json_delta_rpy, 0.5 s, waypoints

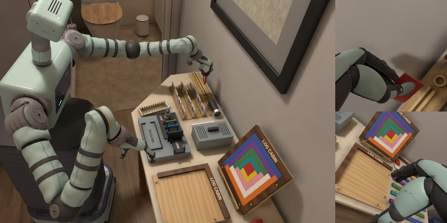R 458 -297 259, 0 0 -100, 100 0 0, 81, tips 13 -10 103, 18 89 104, 3 90 105. L 727 347 136, 7 0 -100, -99 -13 -7, 2, tips 13 -32 103, 17 -46 105, 3 -47 105. Base. Camera 553 -830 1013, -1 71 -71, 100 5 5

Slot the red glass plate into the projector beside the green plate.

{"right": {"position": {"x": 0.0, "y": -0.2, "z": -0.1}}, "left": {"position": {"x": -33.6, "y": -56.3, "z": 24.3}, "rotation": {"roll": -1.5, "pitch": 1.1, "yaw": -20.5}, "grip": 0.00, "thumb": {"thumb_x": 1.0, "thumb_y": -8.7, "thumb_z": -3.2}, "index": {"index_x": -0.4, "index_y": 5.9, "index_z": -2.4}, "middle": {"middle_x": 0.1, "middle_y": 2.9, "middle_z": -1.6}}, "base": {"forward": 0.2, "left": -0.1, "turn_left": 0.0}}
